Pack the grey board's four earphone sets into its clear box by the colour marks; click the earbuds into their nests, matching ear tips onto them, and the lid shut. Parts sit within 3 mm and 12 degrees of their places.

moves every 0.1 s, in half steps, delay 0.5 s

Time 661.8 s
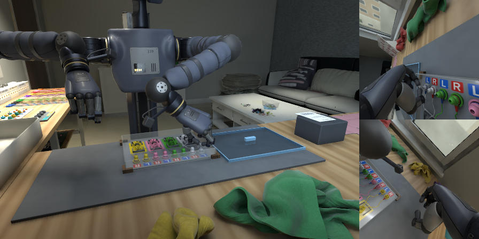C517 R443543381500600500555500417011t518528607i517566608m506543574r490540566l479539560e351492423 L516570405522588542412499548000t518465606i519445608m507455564r490457557l478458552e540498446

L500510500
L500506500
L501504501
L501502501
L502502504t500497499i501504497m500500501
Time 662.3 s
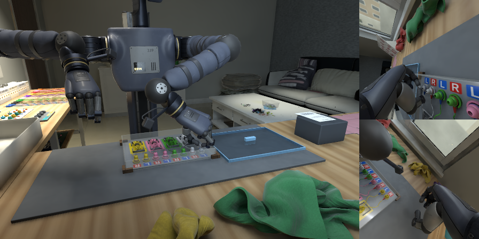C517 R443543381500600500555500416011t518528607i517566608m506543574r490540566l479539560e351490423 L516571404522588542412499548001t518465606i519444608m507455564r490457557l478458552e539498446

L502502504t500498500i501503498m500501502r500501501l501501501
L502500504499500501500m500501503r500501502l501501502
L503500506490500505500t500497499r500501502
L503500506481500509500m500500502
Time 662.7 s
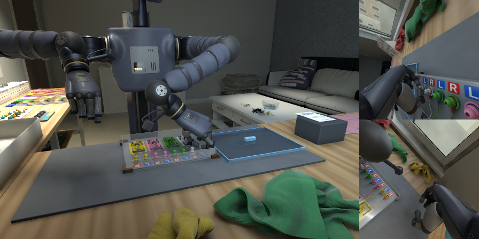C517 R443543381500600500555500416011t518528607i517566608m506543574r490540566l479539560e351490423 L516572404522588542412499548001t518466606i519444608m507455564r490457557l478458552e539499446

L503502506475500515500
L503502506472500515500
L502500504472500515500
L501500501472500515500t500496499m500500499e541494524
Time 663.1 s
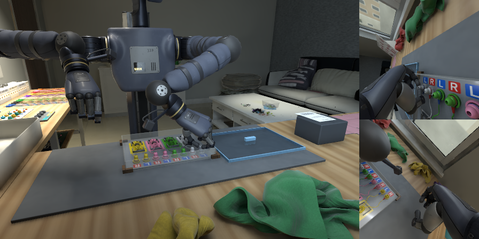C517 R443543381500600500555500416011t518528607i517566608m506543574r490540566l479539560e351490423 L516572405521589540412499548001t518466607i519444608m507456566r490458559l479459553e540499446

L501500501472500515500
L500502503475498515500i500504498r500500499l500500499
L500502503482498511500t501496498m500500499
L500504500489500506500
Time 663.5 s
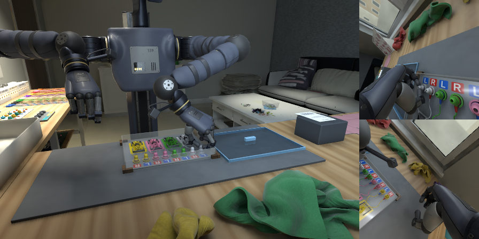C517 R443543381500600500555500417011t518528607i517566608m506543574r490540566l479539560e351490423 L516573405512597523412500548001t518466607i519444608m507456567r490458559l479459554e548498450

L499504499494500503500
L499504499
L500504497m500499499r500499499
L498504496l500499499
